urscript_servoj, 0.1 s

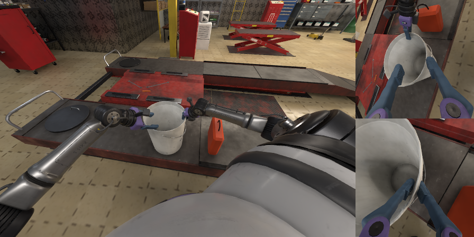R joints 11 52 -27 98 37 -53 61, 526 -404 294, 56 2 -83, -44 -84 -32, 4. L joints 57 4 -69 80 -113 54 -46, 494 -173 436, 11 -73 -68, -92 18 -34, 52. Torso joints 21. Camera 105 -47 860, 56 -40 -72, -58 -81 0
servoj([0.1991, 0.9144, -0.4676, 1.7157, 0.6448, -0.9336, 1.0620]) # right
rq_move(245) # right
servoj([0.9953, 0.0708, -1.1987, 1.4040, -1.9703, 0.9472, -0.7959]) # left
rq_move(121) # left
set_torso([0.021])

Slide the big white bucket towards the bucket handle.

servoj([0.2012, 0.9102, -0.4697, 1.7118, 0.6423, -0.9330, 1.0614]) # right
rq_move(143) # right
